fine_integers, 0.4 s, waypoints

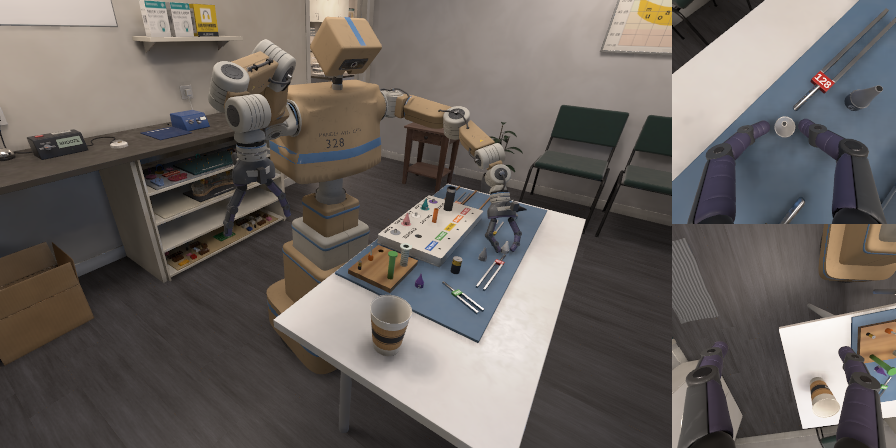R 417 -527 252, 0 0 -100, 0 100 0, 126, tips 0 -74 146, 0 74 147. L 667 198 25, 49 -29 -82, -51 -86 0, 33, tips 0 25 146, 0 -24 147. Base. Camera 1064 -828 634, -68 55 -49, 62 78 2
41713,-52729,25172,-8,-31401,-30,12610,0,-7438,14612,0,7364,14674,66724,19834,2458,27522,-7556,8667,3265,0,2507,14585,0,-2419,14651,0,0,0

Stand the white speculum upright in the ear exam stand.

41748,-52734,25142,-12,-31409,-10,12610,0,-7436,14613,0,7361,14675,66724,19806,2355,27527,-7548,8662,2285,0,2005,14584,0,-1920,14652,1,-4,-1
